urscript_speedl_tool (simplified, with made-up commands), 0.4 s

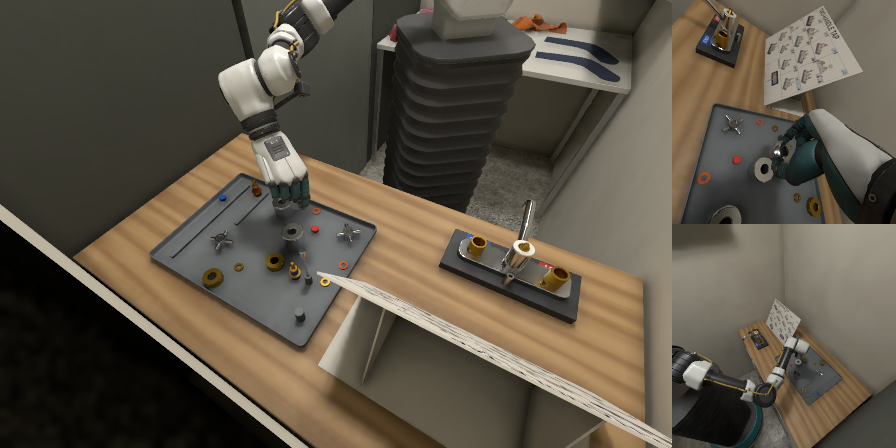R -100 440 446, -1 100 0, 55 0 -83, 16, tips 15 26 124, 15 69 125, 6 45 63, -10 43 56, -22 42 51. Base. Camera 589, -3 76 65, 100 4 0

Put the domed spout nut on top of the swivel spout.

speedl(in_tool([0.133, 0.196, -0.002, -0.01, 0.00, -0.53]), a=5)
rq_move(253)
set_thumb([0.000, 0.000, 0.000])
set_index([0.000, 0.000, 0.000])
set_middle([0.000, 0.000, 0.000])
set_ring([0.000, 0.000, 0.000])
set_little([0.000, 0.000, 0.000])
set_base([0.000, 0.000, 0.000])
